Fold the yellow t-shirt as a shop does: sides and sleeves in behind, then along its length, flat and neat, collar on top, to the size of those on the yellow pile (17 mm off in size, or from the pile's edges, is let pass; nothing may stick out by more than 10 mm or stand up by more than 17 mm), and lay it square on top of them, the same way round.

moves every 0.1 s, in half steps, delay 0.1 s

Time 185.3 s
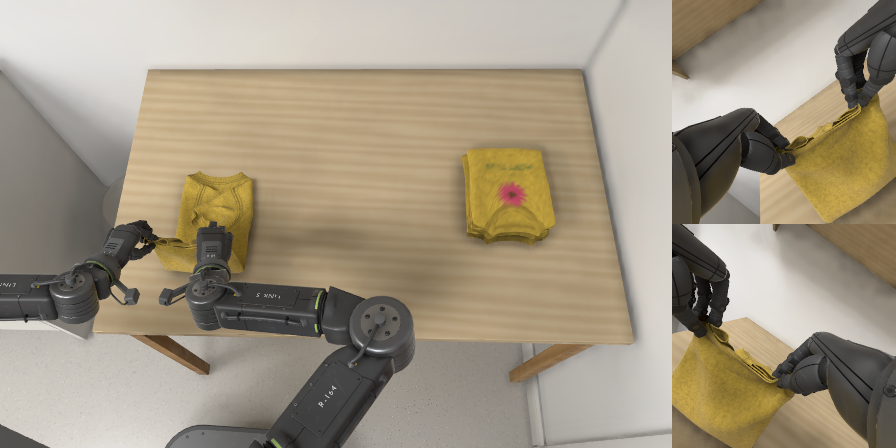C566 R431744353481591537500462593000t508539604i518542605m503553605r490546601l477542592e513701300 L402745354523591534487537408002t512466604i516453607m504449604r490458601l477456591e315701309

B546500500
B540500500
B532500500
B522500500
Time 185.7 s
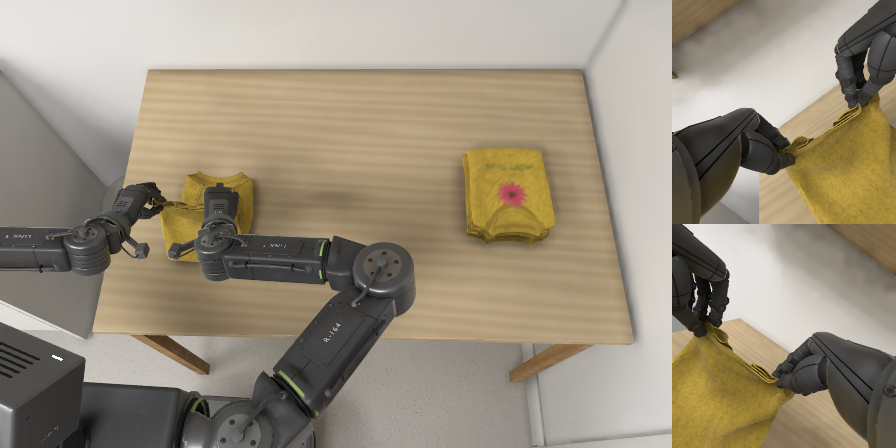C566 R432745372481591537500462593000t508539604i518542605m503553605r490546601l477542592e514701317 L403745373523591534488537408002t512466604i516453607m504449604r490458601l477456591e316700327

R500496494500500500500 B511500500
hold
hold
hold
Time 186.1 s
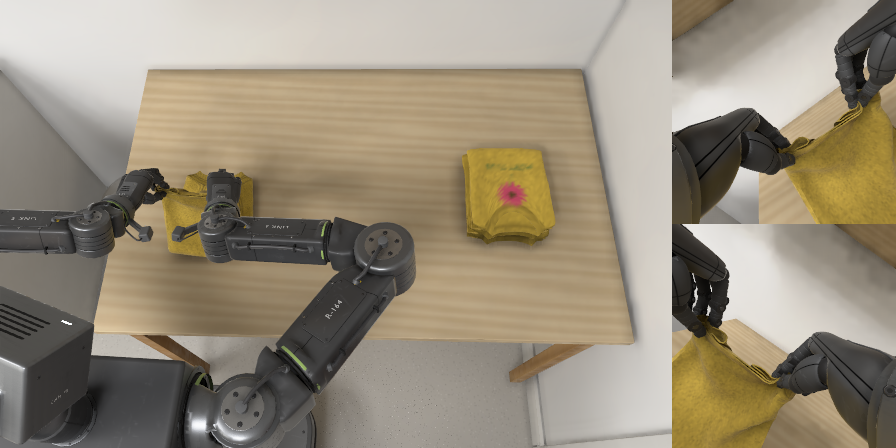C566 R433744375481591537500462593000t508539604i518542605m503553605r490546601l477542592e515701320 L404744376523591534488537408002t512466604i516453607m504449604r490458601l477456591e316700330

hold
hold
hold
hold
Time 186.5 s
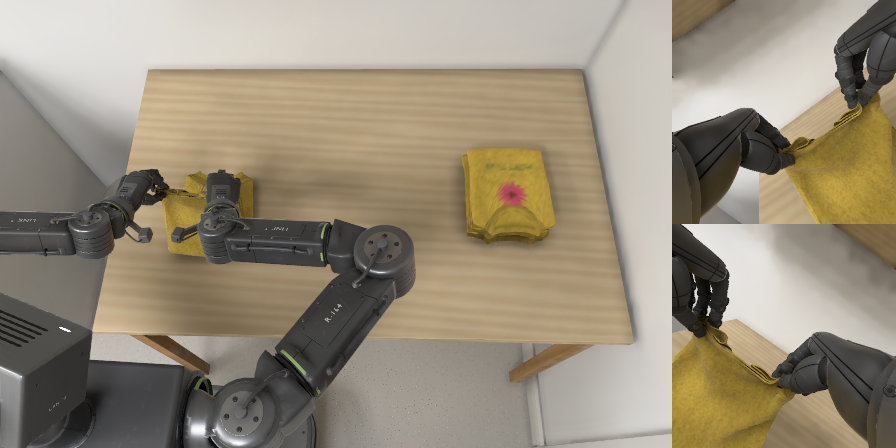C566 R432744376480591537499463593000t508539604i518542605m503553605r490546601l477542592e514701320 L404745377523591534488537408002t512466604i516453607m504449604r490458601l477456591e316701330

hold
hold
R500504506494500500500 L500502506494500500500
R501508513489500500500 L500508514490500501500
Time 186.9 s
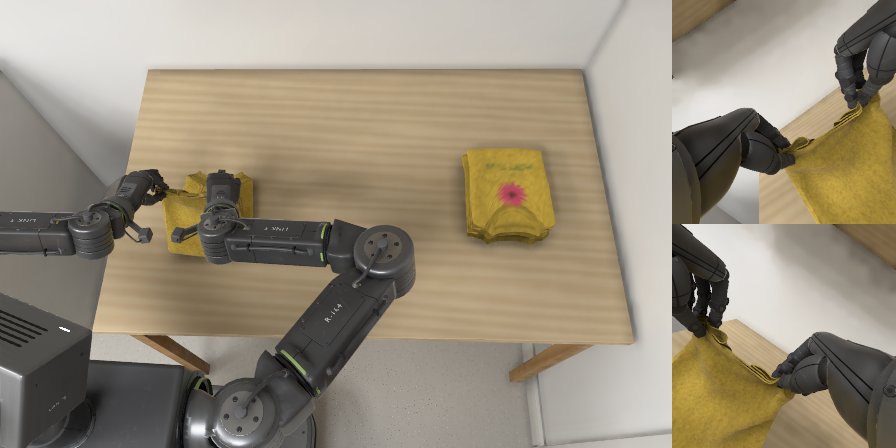C566 R432744375481591537500463593000t508539604i518542605m503553605r490546601l477542592e514701320 L404745376523591534488537408002t512466604i516453607m504449604r490458601l477456591e316700330

R503512520484500498500 L501512521484500501500t503482493i500514495
R503514523482500498500 L501514524480500503500t503479491i500516494m500503499r500501500
R503516525479500498500 L503514525480500503500t504476489i500518493m500504499
R503518528477500500500 L503516528479500504500t504473486i499520491m500505498r500502499
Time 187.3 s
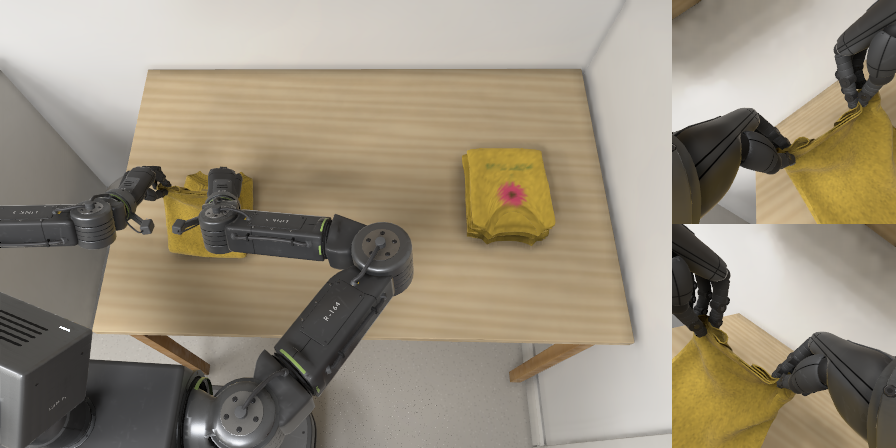C566 R433747379481594528499471596000t508539604i518542605m503553605r490546601l477542592e513700321 L404747380522594525487528405002t512465604i517453607m504449604r490458601l477456591e318699331

R501520530477500500500 L501520530477500503500t505470483i500522490m500506497
R503522531477500500500 L501522533477500503500t506467481i500524489m500506497r501502499l500501500
R503524531477500500500 L501524533477500503500
R503526531477500500500e477490517 L503526534477498503500
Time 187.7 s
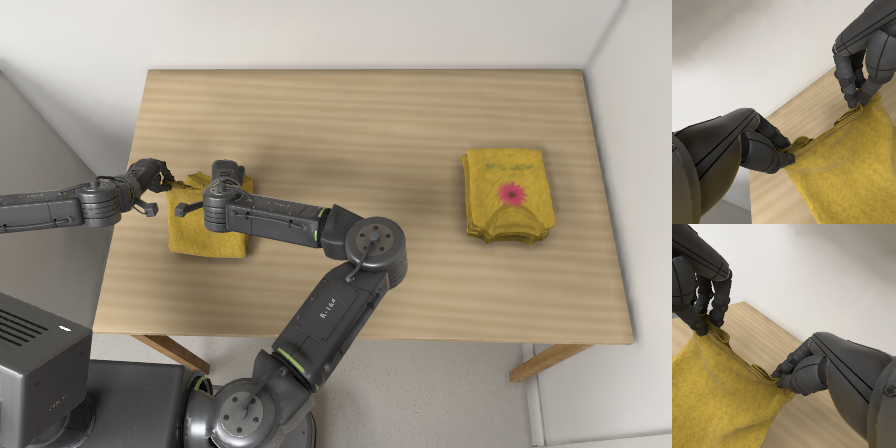C566 R433751384481597515499484599000t507539604i518542605m503553605r490546601l477542592e510699323 L404751385521597513487516402001t513465604i518453607m503450604r490460600l477456591e321698333

R503530534476500501500 L503528534476500501500e532496519
R503530534476500501500 L503530534476500501500e531496517
R503532534477500500500 L501530533477500503500e535494519
R503534531477500500500 L501534533479500501500
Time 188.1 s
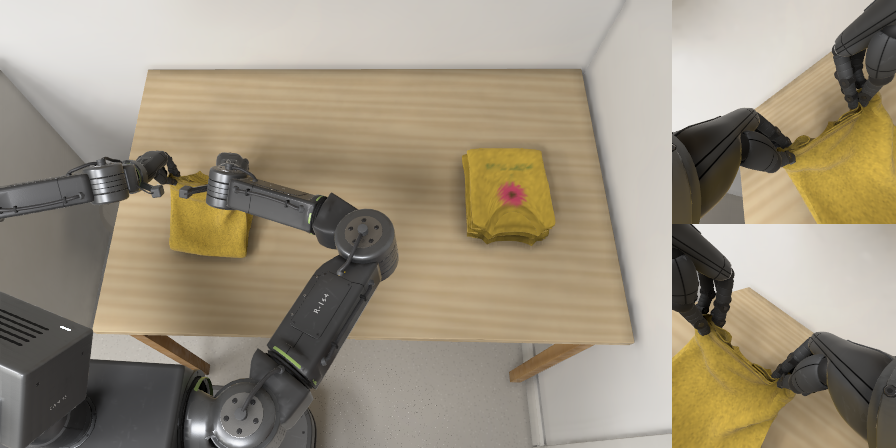C566 R433756389481598501499499600000t507539604i518541605m503553605r490546601l477542592e505698326 L405756391519598499487501401000t513464604i519453607m503450604r491460600l477457591e326698336

R503536531479500501500 L501534533479500501500
R503536531479500501500 L501536533479500501500
R501536530480500500500 L500536531482498501500
R503536528483500500500 L503538528482500501500
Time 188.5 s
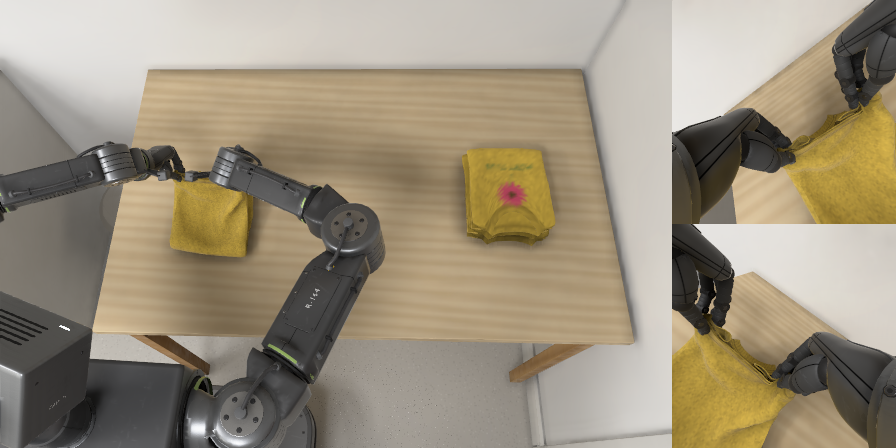C566 R434762394480597488499512599000t507539604i518541605m503553605r490546601l477542592e500700329 L405762396518597486487488402000t513464604i519453607m503450604r491460600l477457591e332699339

R501536527483500500500 L501536527484500501500
R503536525484500501500 L500536525484500501500
R501536524486500500500 L500536523484500501500
R503534523487500501500 L501534521487500501500
